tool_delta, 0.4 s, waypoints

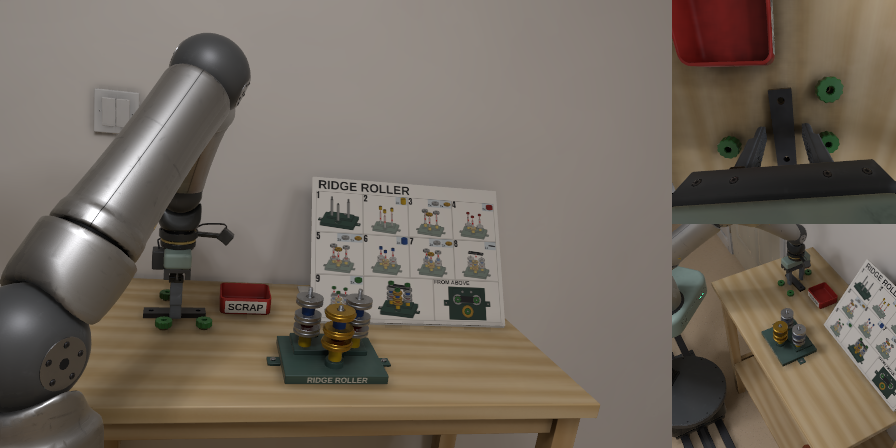R -254 459 1029, 0 100 0, 25 0 -97, 47. Base. Camera 1319, 3 25 97, 99 -12 0

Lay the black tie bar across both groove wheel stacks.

R500500505500500500469 B500500500
